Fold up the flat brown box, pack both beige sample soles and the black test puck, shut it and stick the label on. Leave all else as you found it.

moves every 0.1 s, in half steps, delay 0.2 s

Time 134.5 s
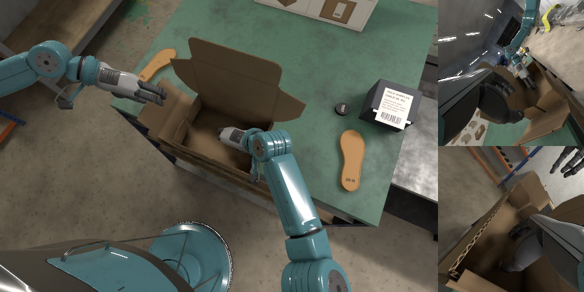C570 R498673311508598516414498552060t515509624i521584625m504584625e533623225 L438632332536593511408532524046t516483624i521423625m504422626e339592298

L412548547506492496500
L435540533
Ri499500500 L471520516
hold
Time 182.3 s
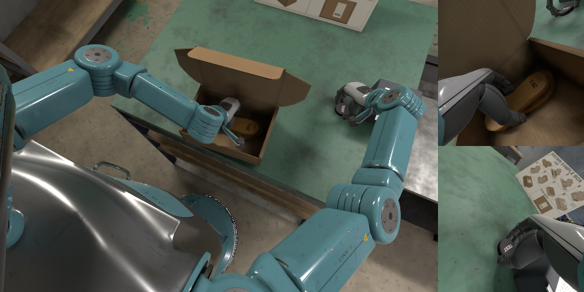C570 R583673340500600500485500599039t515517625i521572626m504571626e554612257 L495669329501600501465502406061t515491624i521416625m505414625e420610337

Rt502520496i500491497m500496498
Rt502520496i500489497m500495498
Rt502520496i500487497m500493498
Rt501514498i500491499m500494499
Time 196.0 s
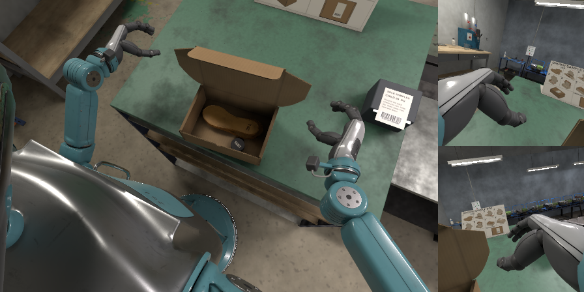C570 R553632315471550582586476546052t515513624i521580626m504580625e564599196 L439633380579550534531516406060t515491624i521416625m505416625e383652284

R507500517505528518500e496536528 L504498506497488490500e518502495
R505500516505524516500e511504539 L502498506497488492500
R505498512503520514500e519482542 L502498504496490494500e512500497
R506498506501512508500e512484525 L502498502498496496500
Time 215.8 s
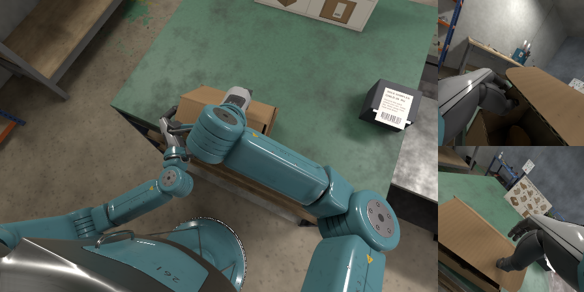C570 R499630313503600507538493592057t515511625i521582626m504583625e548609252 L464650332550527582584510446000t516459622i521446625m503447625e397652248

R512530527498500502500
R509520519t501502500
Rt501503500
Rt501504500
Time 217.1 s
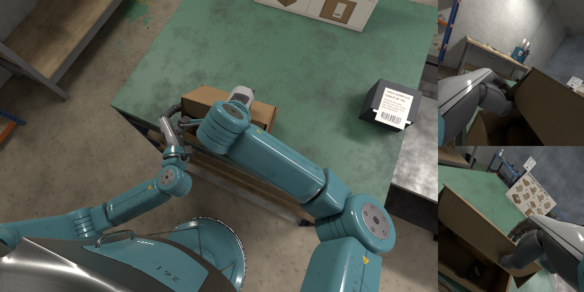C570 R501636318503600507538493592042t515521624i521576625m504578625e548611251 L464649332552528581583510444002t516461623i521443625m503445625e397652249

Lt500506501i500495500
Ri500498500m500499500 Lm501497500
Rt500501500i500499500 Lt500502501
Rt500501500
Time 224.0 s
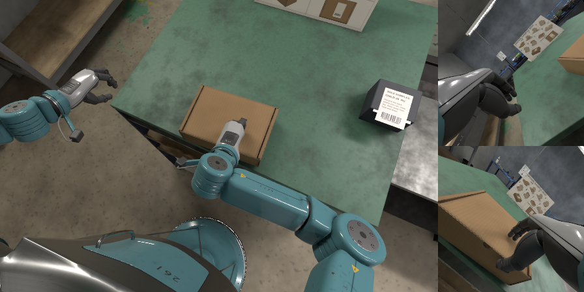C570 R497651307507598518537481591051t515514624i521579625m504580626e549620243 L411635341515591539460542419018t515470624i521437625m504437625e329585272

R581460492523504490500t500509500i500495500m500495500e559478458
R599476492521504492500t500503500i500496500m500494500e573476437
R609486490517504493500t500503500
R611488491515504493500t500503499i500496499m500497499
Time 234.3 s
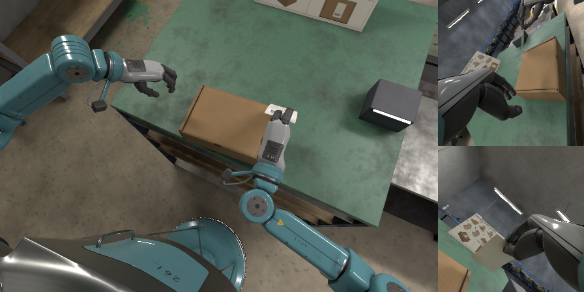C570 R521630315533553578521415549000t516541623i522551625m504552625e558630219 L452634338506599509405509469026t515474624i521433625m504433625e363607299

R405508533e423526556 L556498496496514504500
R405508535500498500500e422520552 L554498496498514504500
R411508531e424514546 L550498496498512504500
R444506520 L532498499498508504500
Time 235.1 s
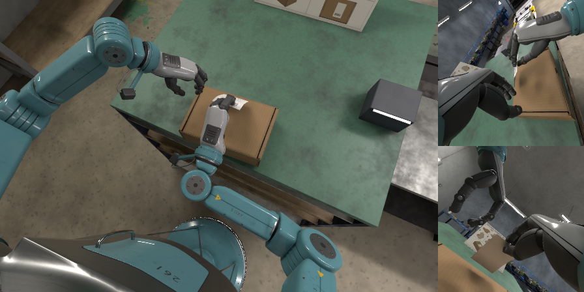C570 R494633324532553579520415549000t516541623i522551625m504551625e536636235 L468634336502600505401502483026t515474624i521433625m504433625e380606306

R489536481
R490544475 L500500500
R490544477
R492542479
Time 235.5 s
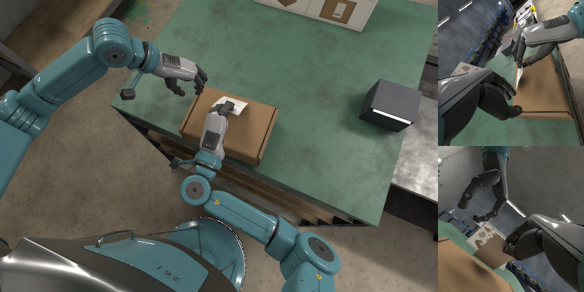C570 R492638321532553579520415549000t516541623i522551625m504551625e535639232 L468634336502600505402502483026t515474624i521433625m504433625e380606306

R491540481
R493538481e497508488
R493536483
R497524490
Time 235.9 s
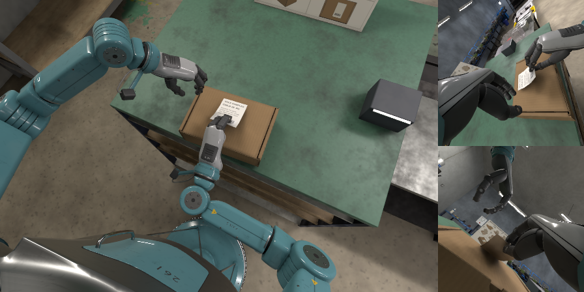C570 R490647317532553579520415549000t516541623i522551625m504551625e533641228 L468634336502600505402502483026t515474624i521433625m504433625e380606306

R498510496
hold
hold
L535516513494512502500
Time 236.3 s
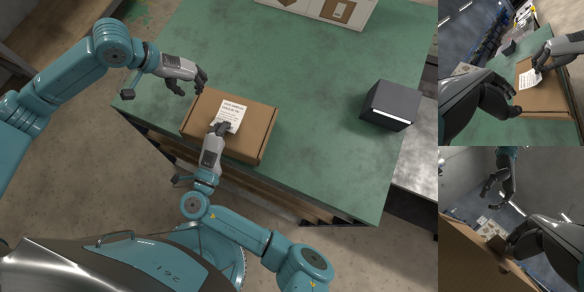C570 R490650315532553579520415549000t516541623i522551625m504551625e533642227 L468634336502600505402503483026t515474624i521433625m504433625e380606306

L568530523488526505500
L587538519483532507500
L582538506486530505500
Rt502515495m500493496 L571534489490526499500
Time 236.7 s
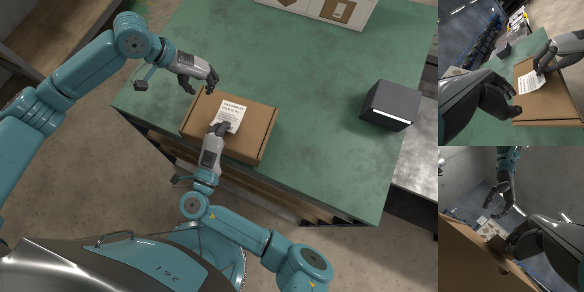C570 R490650315532553579520415549000t516541623i522551625m504551625e533642227 L480639339499600496400499498026t515474624i521433625m504433625e396605308

L562530481496520494500
L550532480501516490500
L537536485501514490500
L521538492
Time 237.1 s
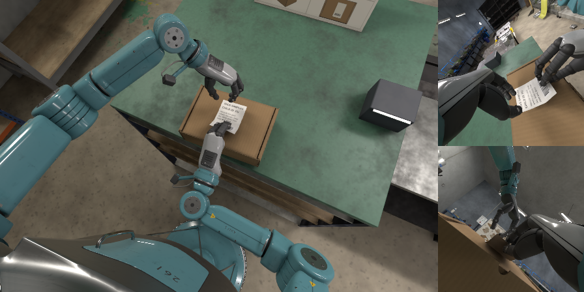C570 R490650315532553579520415549000t516541624i522551625m504551625e533642227 L493646336501600492401502514026t515474624i521433625m504433625e411606306

L506534496
L500522500502500500500
L500506500
R500500502 L501488488
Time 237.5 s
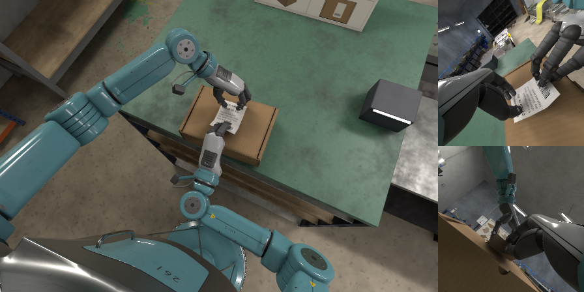C570 R490650315532553579520415549000t516541624i522551625m504551625e533642227 L496653335503600492402504518026t515474624i521433625m504433625e414609305

R502500502 L502478474
R502500504 L504490468
R502500504 L504508468e486508499
L504522480
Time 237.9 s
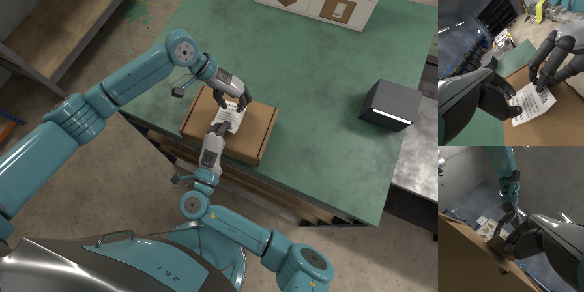C570 R490650316532553579520415549000t516541624i522551625m504551625e533642227 L496650331503600493402504518026t515474624i521433625m504433625e412610305

L500528494
L500520500
L498514500
hold
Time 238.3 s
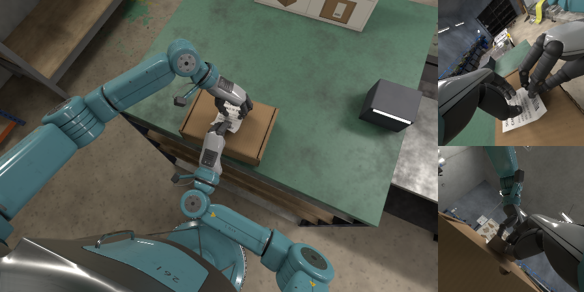C570 R490650316532553578520415549000t516540624i522550625m504552625e533642227 L497653328503600493402504517026t516474624i521433625m504433625e411611304

L498512500t498500500
hold
Rt503516493m501492495 Lm500500501
R500496500t502512495i498492497m501494497
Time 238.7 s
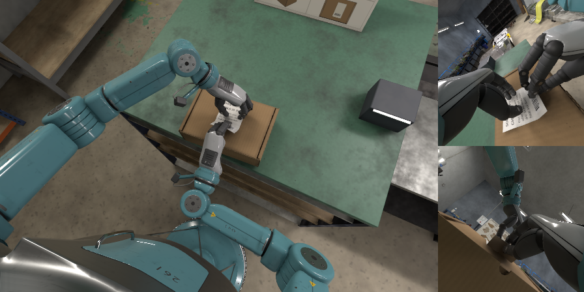C570 R490650316532553579520415549000t516540624i522550625m504551625e533642227 L497653328503600493402504518026t516474624i521433625m504433625e411611304

R500494500t501504499i499497499m500498499
R500490500t500499500i500501500m500501500 Lt497500500
R500488500t500499500i501502500m500502500
R500488498t500500499i501503500m500503500
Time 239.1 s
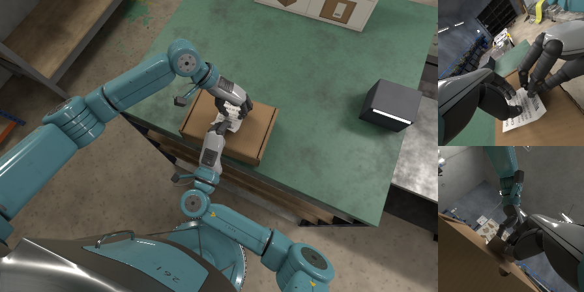C570 R490649316532553579520415549000t516538625i521550625m504551625e533641228 L497653328503600493402504518026t516474624i521433625m504433625e411611304

R500490498t500501499i501504500m500503500 Lm500499500
R500490500t500499499i500507500m500507500
R500492500t500493498i500513500m500512500
Rt499487498i499517500m500514500 Lt496500501
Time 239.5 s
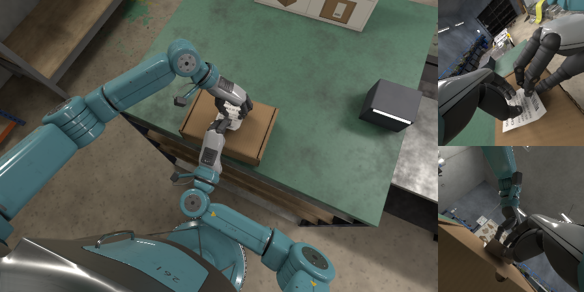C570 R490648317532553579520415549009t516531625i522554625m504556625e533641228 L497653328503600493402504517026t516474624i521433625m504433625e411611304

Rt499488498m500512501
Rt500492498m500507500
Lt496500500
Rt500500499i500501501
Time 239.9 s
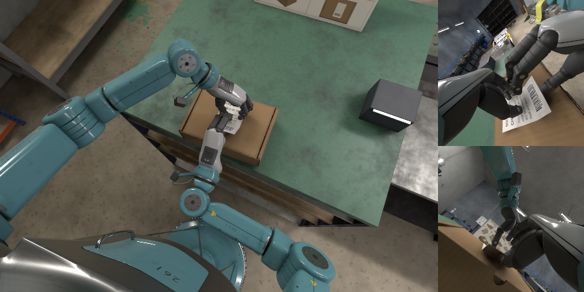C570 R490647317532553579520415549039t515516624i521571625m504570625e533641228 L497653328503600493402504517026t516474625i521433625m504433625e411611304

Rt500502500 Lt496500499
Rt499504500 Lm500498501
Rt499505500
Rt500505500
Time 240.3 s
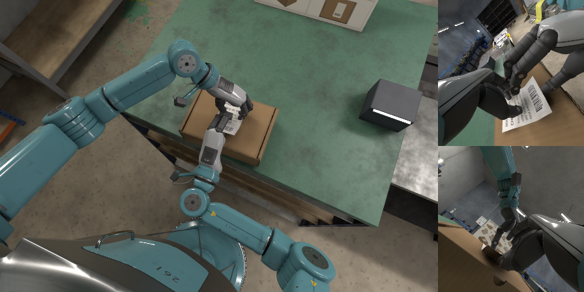C570 R490647317532553579520415549041t515516623i521572626m504571625e533641228 L497653328503600493402504517026t515474625i521433625m504433625e411611304

R498498496t500505500
R497488492t501505501
R493476485 Lm500499501
R492464477t501505500
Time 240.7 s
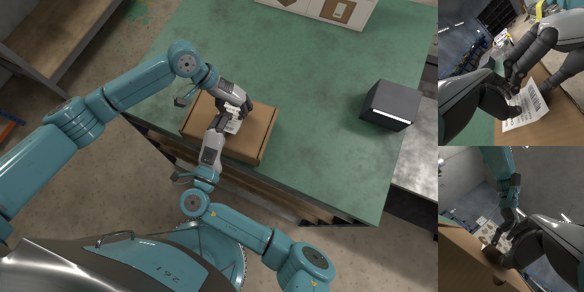C570 R490646316532553579520415549038t514518624i521572626m504571625e533641228 L497654328503600493402504517026t514473624i521433625m504432625e411611304

R492458471498498500500t501507499e508498501
R505460462488492501500t501507499e529492492 Lt498501500
R525470460480486504500e554486480
R550476454478484504500e577476464 Lt499502501
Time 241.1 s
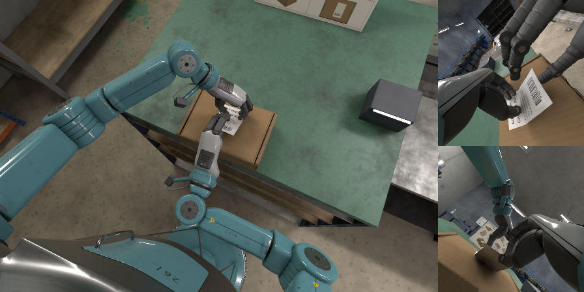C570 R490639311530555578519417552036t516521625i521572626m504571625e536641227 L497653328503600493402505518025t514473624i521433625m504433625e411611304

R568484453476484504500t499501500e594464453
R581492460476482504500t499499500e605448444
R589496467474480504500t499498500e609430438 Lt500503500
R596504477472480504500e610410432
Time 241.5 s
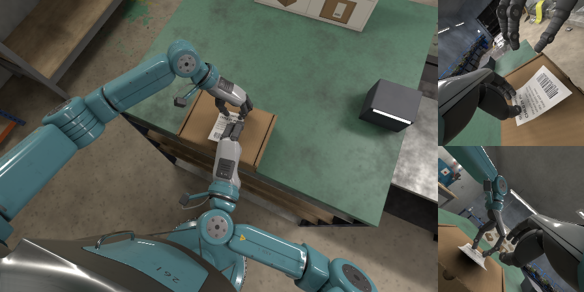C570 R502635301518569570514427567033t516524624i521572626m504571625e555633218 L497653328503600493402504517025t514472624i521433625m504432626e411611304

R601508488472480504500e600392428 Lt500504501
R603504486471480506500e586380420 Lm500499500
R604500480471480506500e569376417 Lt500504501
R605504486471480506500 Lt501504501
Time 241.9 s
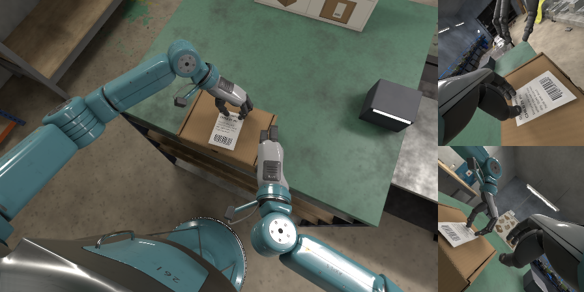C570 R525637295505584555503445584034t515522624i521572626m504571625e576611203 L497653328503600493402504517025t514473624i521433625m504432626e411611304

R600508498474482504500 Lm500501500
R564504503486490505500
R524502502 Lt501505501
hold
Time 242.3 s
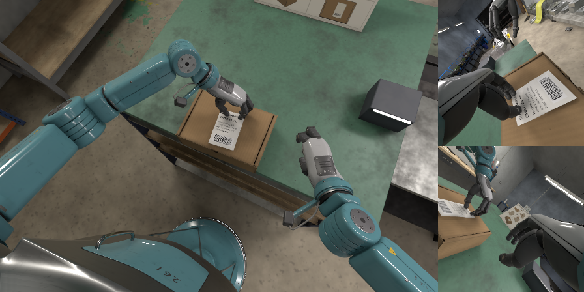C570 R541638294498590543496457590034t515522624i521572626m504571625e582593191 L497653328503600493402504518025t515473624i521433625m504432626e411611304

hold
hold
hold
R498502502 Lt501506501
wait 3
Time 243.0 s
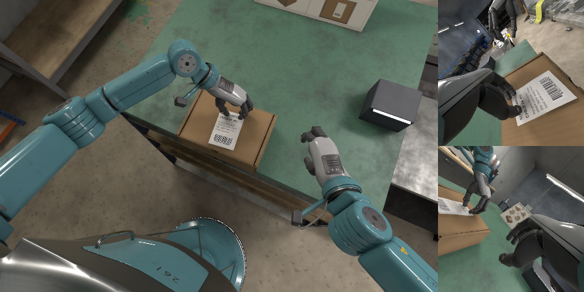C570 R541638294497590542496457590034t515522624i521572626m504571625e582594191 L497653328503600493402504518025t515473624i521433625m504433626e411611304

L498512504498504500500t502506501
L499512508498506500500
L499512510500506500500t501506501
L501512510500508500500t499506501
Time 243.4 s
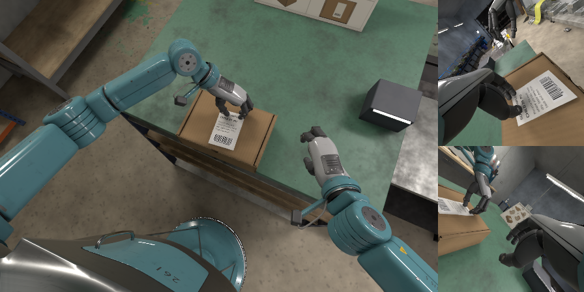C570 R541638294497590542496457590034t515522624i521572626m504571625e582594191 L497653329503600492402504520026t517473624i521433625m504433626e412610304

L501512512500508500500
L499512512500506500500t495505501
L499512510500504500500t493505501
Lt492505500
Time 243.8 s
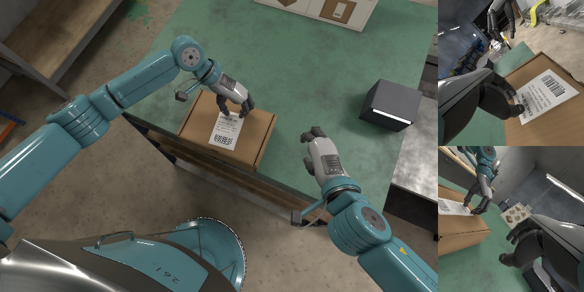C570 R541638294497590543496457590034t515522624i521572626m504571625e582594191 L498653330502600492403504524027t521474625i521433625m504433626e415609304

Lt490504500
Lt490504500
R492502501500498500500 L496508506t490503500
R454506502508494501500 L496492506
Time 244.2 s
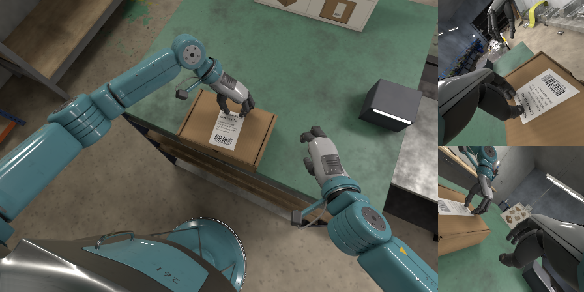C570 R541638294497590543496457590034t515522624i521572626m504571625e582594191 L498653330502600492403504525028t518475624i521433625m504433626e416608304

R413512503518490501500 L498474506t493503500
R392514500526488504500 L500462502t500499500
R388516493526488504500 L500466500t504497500
R392518490522490504500e462582527 L500480498t506496500
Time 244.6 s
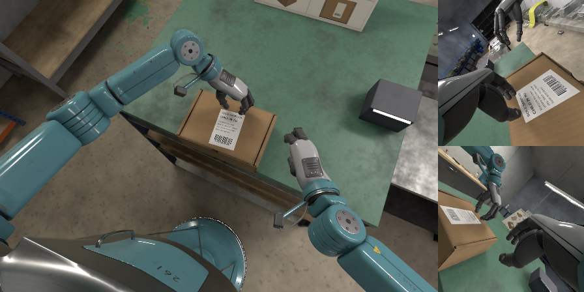C570 R526640295493585552491448585034t515522624i521572626m504571625e580603195 L498649331502600492403504525030t509478624i521433625m504433626e415607305

R395520488518492503500e458580527 L500492500
R397520484514494501500e452578524
R401522478512494501500e444576518
R403528478512494501500e439574509
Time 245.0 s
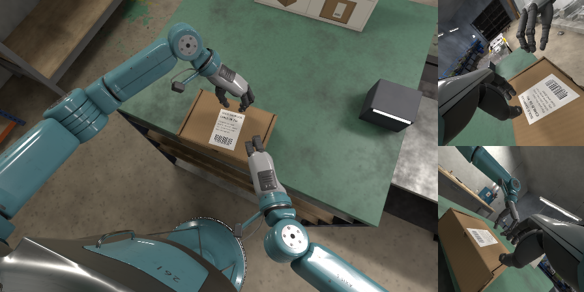C570 R503643292488577562487437576034t515522624i521572626m504571625e571620200 L498646331502600492403504525026t515474624i521433625m504433626e415606306

R409536483512494501500e436570503
R428552494510496503500e442556497
R452568502506496502500
R471576506
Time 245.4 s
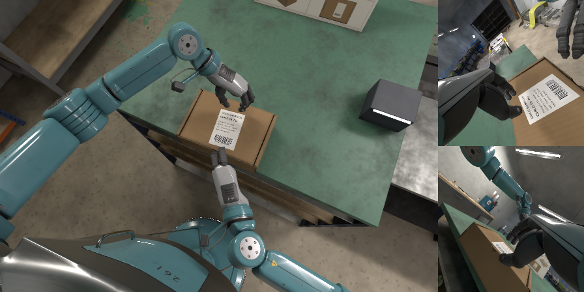C570 R485651289485572568486430570034t515522624i521572626m504571625e558635201 L498646331502600492403504525026t515474624i521433625m504433626e415606305

R483574509
R495554514500500500500
R504528520
R510510525
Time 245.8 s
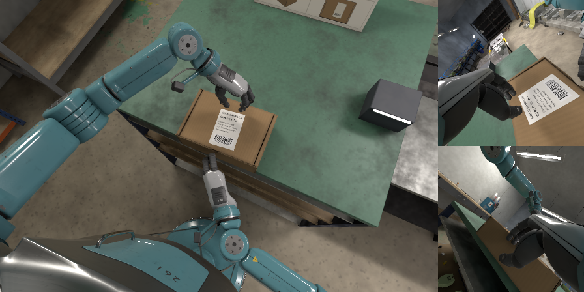C570 R480665291484571569485429569034t515522624i521572626m504571625e551640199 L498646331502600492403504525026t515474624i521433625m504433626e415606305

R514504527e506494521
R512502527
R512502527
R512500527
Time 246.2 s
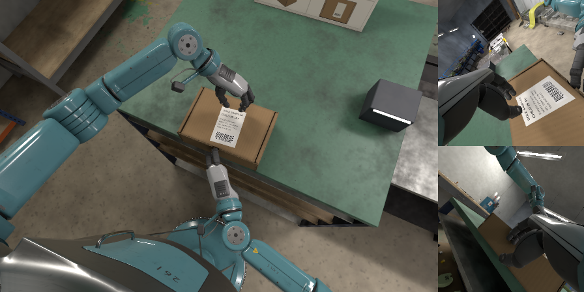C570 R482666297484571569485429569034t515522624i521572626m504572625e551640203 L498646331502600492403504525026t515474624i521433625m504433626e415606305

R512500527
R512502527
R512502525m501499501
R507500515
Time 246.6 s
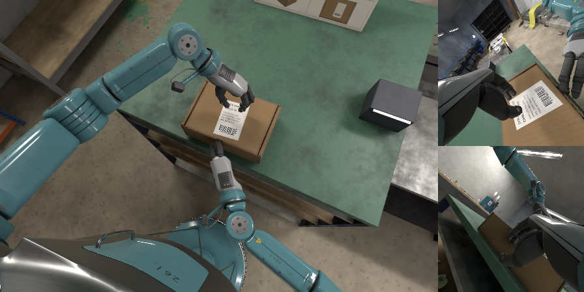C570 R485666302484571569485429569034t515522624i521572626m504572625e552639206 L498646331502600492403504525026t515474624i521433625m504433626e415606305

R502500506
hold
hold
R503484488m499500500 L506520504500496500500
R508464477 L511538507500490500500
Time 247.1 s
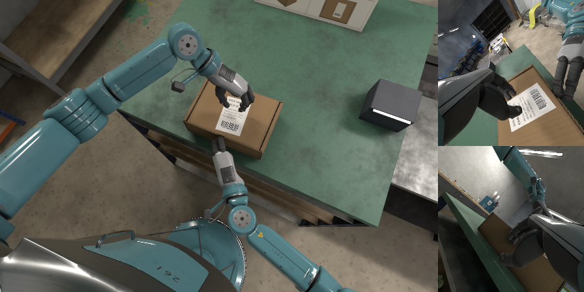C570 R486666304484571569485429569034t515522624i521572626m505571626e552639207 L498646331502600492403504525026t515474624i521433625m504433626e415606305

R516444475e537472495 L510540505
R523432482m500501499e544464501 L502526500
R531428484e546458498 L494500496
R539432483498500500500 L487478491
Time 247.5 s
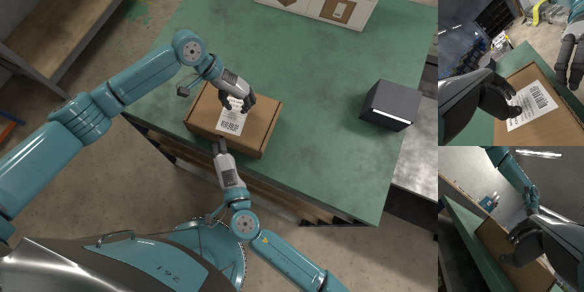C570 R488658300484571569485429569034t515522624i521572626m504571626e558634205 L499653332503600492402504521026t515474624i521433625m504433626e417608304

R560442481490506497500 L479482482
R578454480482512497500 L476502476
R587464485478514498500 L481520484
R593472489478512498500e554418478 L492522493
